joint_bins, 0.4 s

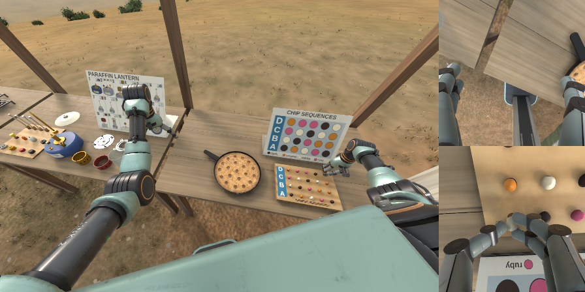R joints 8 54 45 57 -72 -103, 351 -695 56, 0 0 -100, 41 91 0, 5, tips 0 -15 144, 12 8 146, -12 6 146. L joints 49 -10 65 -7 -114 95, 628 150 267, 0 0 -100, 0 -100 0, 126, tips 0 75 145, 12 -74 147, -12 -74 147. Torso joints 859. Base. Camera 127 -20 793, 59 -14 -79, -23 -97 0

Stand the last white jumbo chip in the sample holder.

138 121 112 120 133 119 0 128 128 128 128 128 128 128 128 128 128 128 128 128 128 128 255 128 128 128 128 128 128 128 128 128 128 128 128 128
